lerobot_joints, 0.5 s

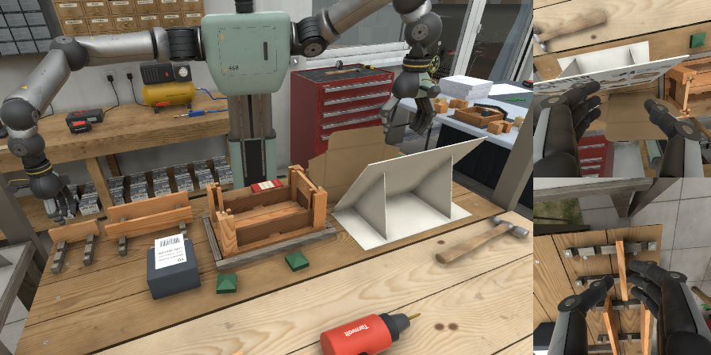R joints 100 68 -125 71 -67 12 -100, 489 -600 968, 0 1 -100, -97 -24 0, 23, tips 0 -21 145, 23 19 146, 0 19 146, -23 19 147. L joints 138 45 -142 95 -73 30 -141, 541 383 1191, 0 0 -100, 0 -100 0, 64, tips 0 42 145, 23 -40 147, 0 -40 147, -23 -40 147. Torso joints 854. Base. Camera 1257 -44 1498, -86 7 -51, 10 99 -4
{"right_j1.pos": 100.0, "right_j2.pos": 68.4, "right_j3.pos": -124.6, "right_j4.pos": 70.8, "right_j5.pos": -66.8, "right_j6.pos": 11.9, "right_j7.pos": -100.4, "right_grip.pos": 18, "right_thumb_x.pos": 0.0, "right_thumb_y.pos": -21.1, "right_thumb_z.pos": 144.7, "right_index_x.pos": 23.0, "right_index_y.pos": 19.2, "right_index_z.pos": 146.4, "right_middle_x.pos": 0.0, "right_middle_y.pos": 19.2, "right_middle_z.pos": 146.4, "right_ring_x.pos": -23.0, "right_ring_y.pos": 19.3, "right_ring_z.pos": 146.8, "left_j1.pos": 137.9, "left_j2.pos": 45.3, "left_j3.pos": -142.0, "left_j4.pos": 94.8, "left_j5.pos": -73.3, "left_j6.pos": 30.1, "left_j7.pos": -141.0, "left_grip.pos": 51, "left_thumb_x.pos": 0.0, "left_thumb_y.pos": 41.9, "left_thumb_z.pos": 144.8, "left_index_x.pos": 23.0, "left_index_y.pos": -39.5, "left_index_z.pos": 146.8, "left_middle_x.pos": 0.0, "left_middle_y.pos": -39.5, "left_middle_z.pos": 146.8, "left_ring_x.pos": -23.0, "left_ring_y.pos": -39.5, "left_ring_z.pos": 146.8, "t1.pos": 853.7, "forward.pos": 0.0, "left.pos": 0.0, "turn_left.pos": 0.0}

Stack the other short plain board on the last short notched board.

{"right_j1.pos": 92.4, "right_j2.pos": 67.7, "right_j3.pos": -122.2, "right_j4.pos": 71.4, "right_j5.pos": -61.0, "right_j6.pos": 10.3, "right_j7.pos": -98.5, "right_grip.pos": 17, "right_thumb_x.pos": 0.0, "right_thumb_y.pos": -20.1, "right_thumb_z.pos": 144.7, "right_index_x.pos": 23.0, "right_index_y.pos": 18.2, "right_index_z.pos": 146.4, "right_middle_x.pos": 0.0, "right_middle_y.pos": 18.2, "right_middle_z.pos": 146.4, "right_ring_x.pos": -23.0, "right_ring_y.pos": 17.3, "right_ring_z.pos": 146.8, "left_j1.pos": 137.8, "left_j2.pos": 45.4, "left_j3.pos": -142.1, "left_j4.pos": 94.9, "left_j5.pos": -73.2, "left_j6.pos": 30.0, "left_j7.pos": -140.9, "left_grip.pos": 51, "left_thumb_x.pos": 0.0, "left_thumb_y.pos": 41.5, "left_thumb_z.pos": 144.8, "left_index_x.pos": 23.0, "left_index_y.pos": -39.9, "left_index_z.pos": 146.9, "left_middle_x.pos": 0.0, "left_middle_y.pos": -39.9, "left_middle_z.pos": 146.9, "left_ring_x.pos": -23.0, "left_ring_y.pos": -39.9, "left_ring_z.pos": 146.9, "t1.pos": 855.0, "forward.pos": -0.1, "left.pos": -0.1, "turn_left.pos": 0.0}
